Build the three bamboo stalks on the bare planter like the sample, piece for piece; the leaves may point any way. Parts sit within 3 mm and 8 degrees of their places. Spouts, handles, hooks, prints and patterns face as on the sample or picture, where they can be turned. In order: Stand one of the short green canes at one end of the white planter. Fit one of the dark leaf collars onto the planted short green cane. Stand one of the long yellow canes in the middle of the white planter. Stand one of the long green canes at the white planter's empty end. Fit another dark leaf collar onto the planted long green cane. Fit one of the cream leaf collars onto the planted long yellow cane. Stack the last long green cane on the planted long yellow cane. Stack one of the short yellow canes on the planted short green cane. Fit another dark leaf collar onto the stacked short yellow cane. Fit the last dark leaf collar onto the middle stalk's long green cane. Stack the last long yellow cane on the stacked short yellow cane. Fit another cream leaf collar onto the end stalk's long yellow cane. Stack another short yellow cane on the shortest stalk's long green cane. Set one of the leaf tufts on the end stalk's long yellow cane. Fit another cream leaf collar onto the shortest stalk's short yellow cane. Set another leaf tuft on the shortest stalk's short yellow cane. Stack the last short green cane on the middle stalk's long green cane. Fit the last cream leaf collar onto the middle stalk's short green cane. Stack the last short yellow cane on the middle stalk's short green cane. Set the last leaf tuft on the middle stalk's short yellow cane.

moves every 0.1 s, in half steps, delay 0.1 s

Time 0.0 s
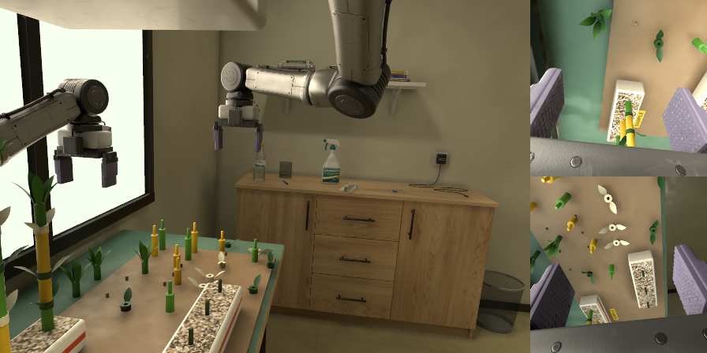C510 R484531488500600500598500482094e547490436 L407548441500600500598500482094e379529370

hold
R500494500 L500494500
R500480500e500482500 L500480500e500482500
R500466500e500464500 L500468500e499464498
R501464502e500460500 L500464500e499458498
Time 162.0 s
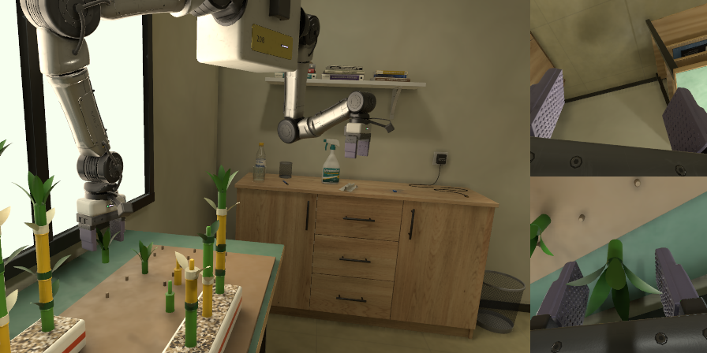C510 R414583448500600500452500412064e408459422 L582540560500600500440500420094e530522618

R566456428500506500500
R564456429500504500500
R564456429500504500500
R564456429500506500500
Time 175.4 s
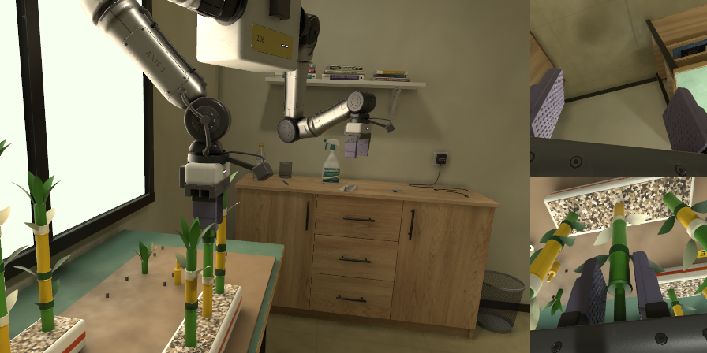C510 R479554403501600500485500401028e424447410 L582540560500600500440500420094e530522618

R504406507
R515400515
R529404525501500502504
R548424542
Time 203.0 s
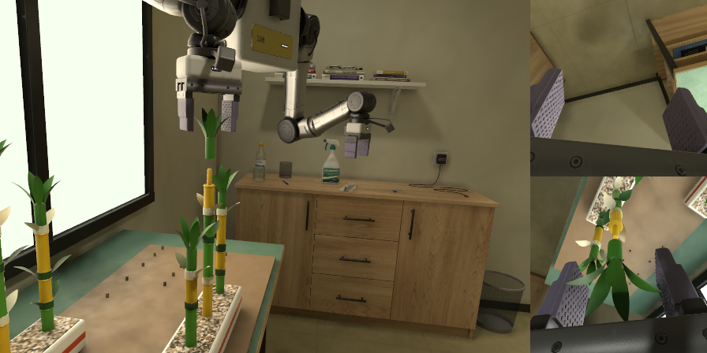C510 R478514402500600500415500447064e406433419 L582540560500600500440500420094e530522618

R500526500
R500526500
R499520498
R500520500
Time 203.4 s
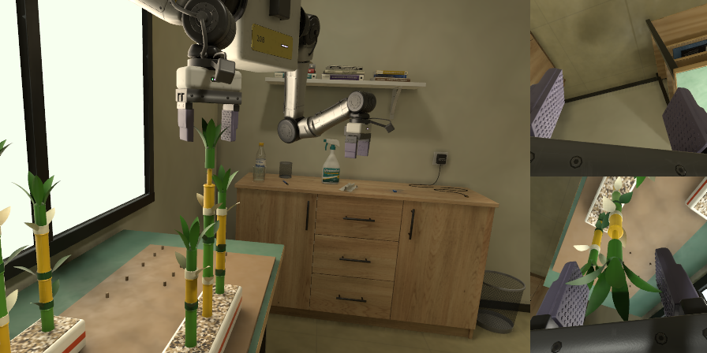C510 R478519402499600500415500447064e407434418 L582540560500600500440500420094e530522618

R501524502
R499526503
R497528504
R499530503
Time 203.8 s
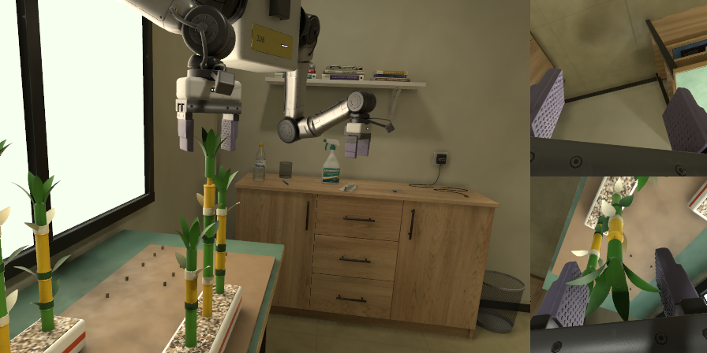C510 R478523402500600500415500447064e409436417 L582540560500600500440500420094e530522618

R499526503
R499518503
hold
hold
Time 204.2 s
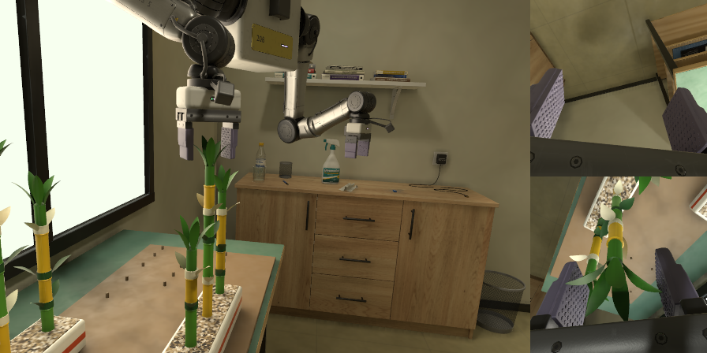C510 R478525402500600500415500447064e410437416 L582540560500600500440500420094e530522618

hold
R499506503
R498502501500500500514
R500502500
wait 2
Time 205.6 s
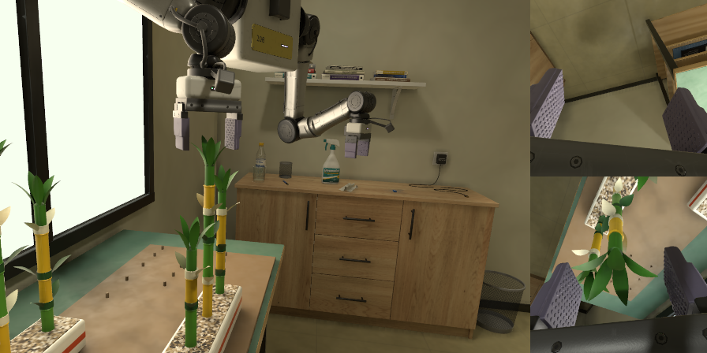C510 R478518402500600500415500447078e407434418 L582540560500600500440500420094e530522618

R500406500e472480520
R500408500e474484519
R500412500e479488516
R500418500e484490513
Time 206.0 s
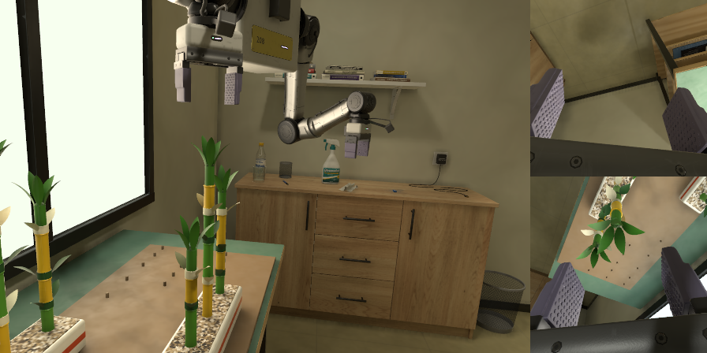C510 R478498402500600500415500447065e401429422 L582540560500600500440500420094e531522618

R500436500
R500454500
R502476499
hold
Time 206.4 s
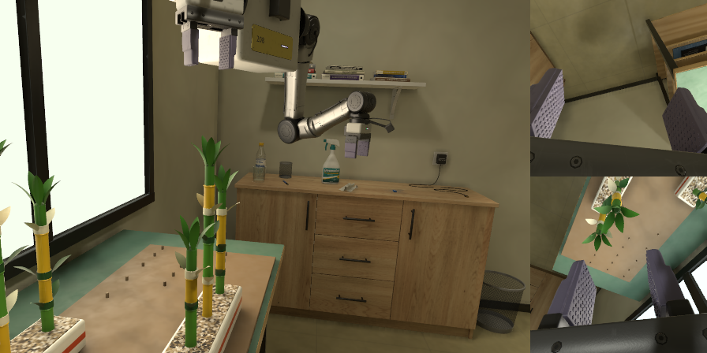C510 R478487402500600500415500447050e400429424 L582540560500600500440500420094e530522618

hold
hold
hold
hold
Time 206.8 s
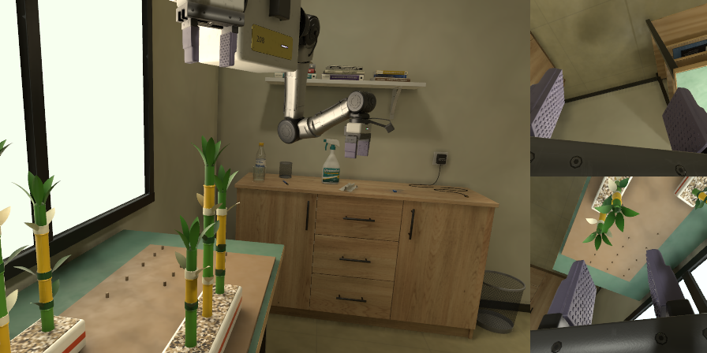C510 R478487402500600500415500447050e400429424 L582540560500600500440500420094e530522618

hold
hold
hold
hold
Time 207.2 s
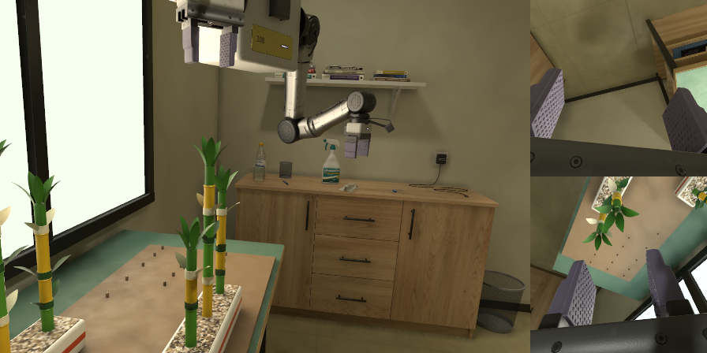C510 R478487402500600500415500447050e400429424 L582540560500600500440500420094e530522618

done
